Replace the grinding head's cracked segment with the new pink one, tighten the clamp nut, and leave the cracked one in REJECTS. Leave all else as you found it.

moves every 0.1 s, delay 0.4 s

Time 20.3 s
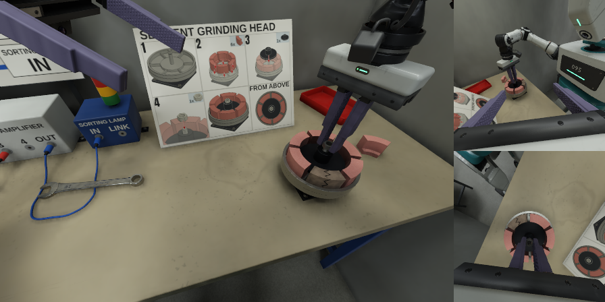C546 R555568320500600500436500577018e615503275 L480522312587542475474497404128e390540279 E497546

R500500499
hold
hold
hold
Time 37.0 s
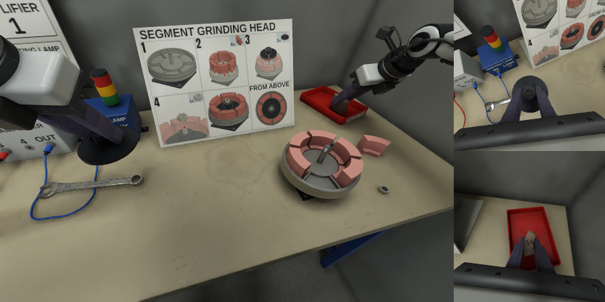C546 R598585392488583555598500521026e614514282 L446557314502589546600500495034e377514257 E497546

hold
hold
hold
hold
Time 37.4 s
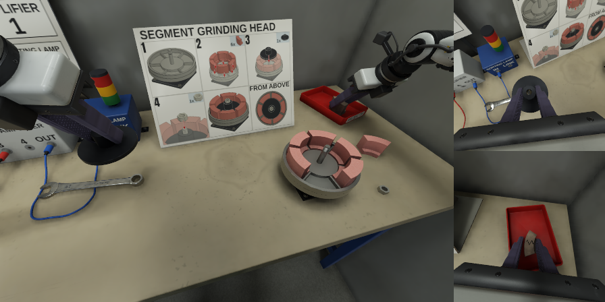C546 R598587392488583555598500521045e614515282 L446557314502589546600500495034e377514257 E497546

R500485500
R500471500
R500473498499502501500
R501484495497505502506
R502492490494511504500
R502497483491519506500e497490498
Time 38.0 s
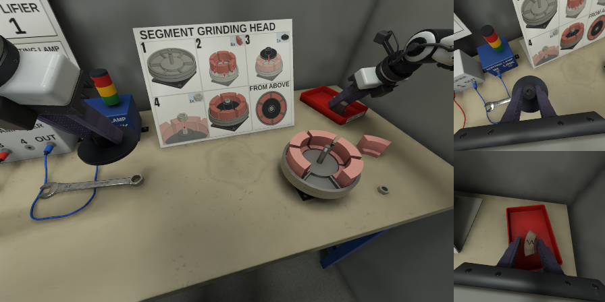C546 R598585392488583555598500521047e614514282 L446557314502589546600500495034e377514257 E497546

R503499476487529508500
R504500470485536509500
R504500468486540508500
R504501467487541506500
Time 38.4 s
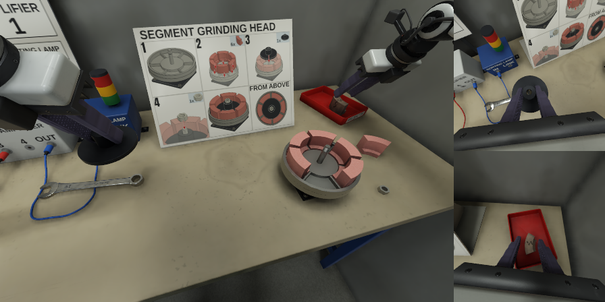C546 R598576390490585552599504512047e613509280 L446557314502589546600500495034e377514257 E497546

R504501467488542504500e488488502
R504501467489542502500e492495503
R504501468490543500500e494499504
R504501468492543498500e496502505
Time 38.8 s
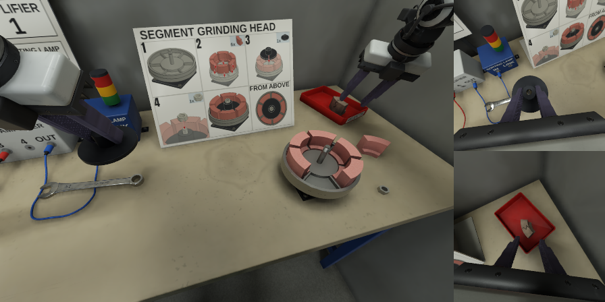C546 R599576378501593536591514460053e609502280 L446557314502589546600500495034e377514257 E497546

R504502467493543495500e496502505
R503502467495542492500e495501506
R503501470496540491500e496503506
R503501473498536491500e496503505
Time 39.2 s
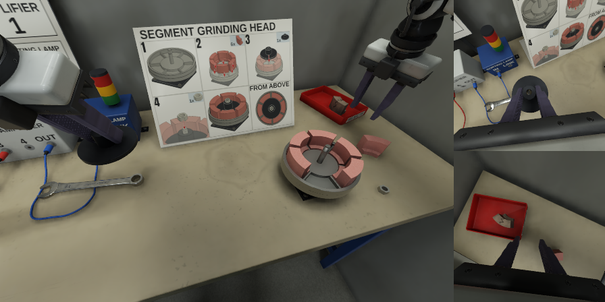C546 R601576363514598515547506412053e606498280 L446557314502589546600500495034e377513257 E497546

R503501478499528491500e494500504
R502500484499519493500
R501500492499510496500
hold
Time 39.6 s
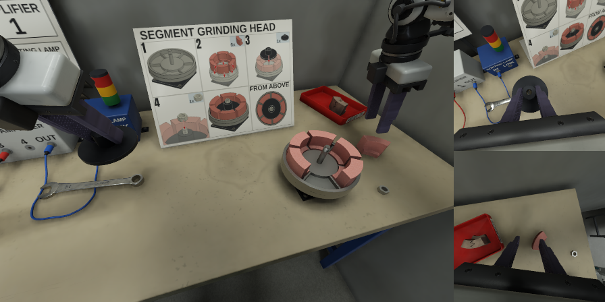C546 R603577349527596494485498401053e604499282 L446557314502589546600500495034e377514257 E497546

hold
hold
R500513499
R500525499
